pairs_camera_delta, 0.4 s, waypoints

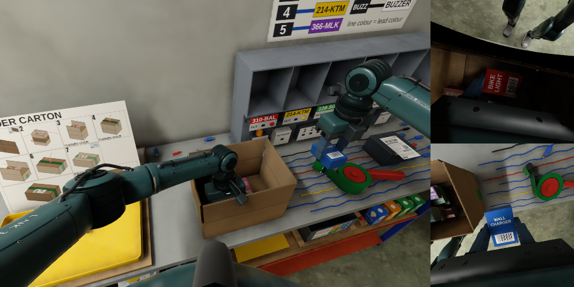R 301 22 563, 0 72 69, 96 -19 20, 49. L 35 219 663, 7 86 51, -96 19 -19, 67. Base. Head 0 44. Camera 657, 0 -72 -70

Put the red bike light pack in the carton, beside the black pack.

R: position x=+0 y=+0 z=+0 grip=-10 | L: position x=+0 y=+2 z=+2 rotation rx=+0.2 ry=+0.0 rz=+0.0 grip=-10 | base forward=+0 left=+0 turn_left=+0.0
